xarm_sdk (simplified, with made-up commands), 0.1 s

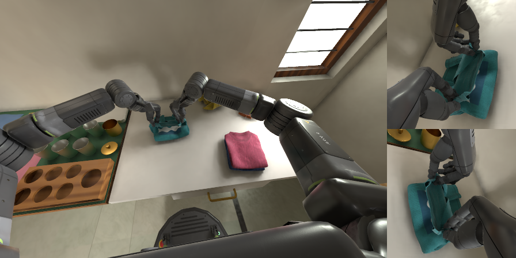R 533 -11 922, -9 -9 -99, 66 74 -13, 0, tips 16 39 125, 22 52 126, 5 49 126, -13 47 122, -28 48 109. L 529 112 921, -10 8 -99, -78 61 13, 0, tips 16 -37 125, 22 -53 126, 9 -52 126, -13 -47 122, -27 -49 110. Base. Head -8 48. Camera 90 -10 1380, 63 -9 -77, -14 -99 1
right.set_servo_cartesian([533.0, -11.2, 921.8, -172.7, -0.3, 137.9])
right.set_gripper_position(0)
right.move_thumb(16.0, 38.6, 124.8)
right.move_index(21.7, 51.9, 126.1)
right.move_middle(4.8, 49.4, 125.9)
right.move_ring(-12.7, 46.7, 121.9)
right.move_little(-27.8, 48.4, 109.1)
left.set_servo_cartesian([528.7, 111.9, 921.3, 172.6, -0.1, -128.1])
left.set_gripper_position(0)
left.move_thumb(16.4, -37.5, 125.2)
left.move_index(22.2, -52.8, 126.4)
left.move_middle(8.6, -51.6, 125.7)
left.move_ring(-12.9, -47.0, 122.1)
left.move_little(-27.2, -49.5, 109.6)
base.move(0.0, 0.0, 0.0)
head.move(-8.0, 48.0)

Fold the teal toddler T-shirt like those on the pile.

right.set_servo_cartesian([547.0, -9.5, 895.5, -172.1, 0.1, 137.9])
right.move_thumb(22.0, 82.7, 97.4)
right.move_index(17.8, 23.6, 110.9)
right.move_middle(5.6, 36.5, 118.7)
left.set_servo_cartesian([542.0, 113.9, 895.2, 171.9, -0.1, -128.1])
left.set_gripper_position(4)
left.move_thumb(21.2, -82.2, 98.2)
left.move_index(17.9, -26.3, 113.1)
left.move_middle(4.7, -38.3, 118.6)
left.move_ring(-12.9, -46.9, 122.1)
left.move_little(-27.1, -49.4, 109.6)
base.move(0.1, 0.0, 0.0)
